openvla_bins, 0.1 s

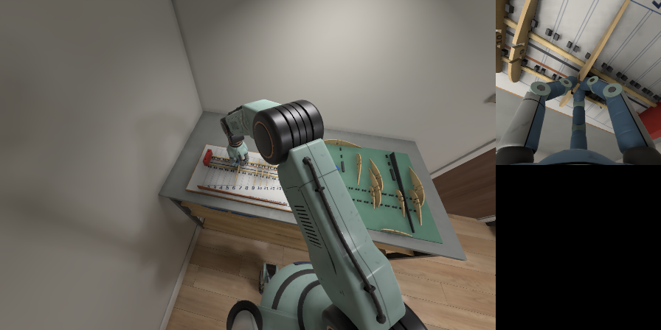R -43 -12 829, 6 56 83, -98 -15 17, 0, tips 0 -10 146, 5 5 146, -6 5 145. Base. Camera 737, 0 -54 -84

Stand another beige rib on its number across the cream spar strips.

128 128 128 128 128 128 1 128 125 130 131 130 131 125 130 131 128 128 128
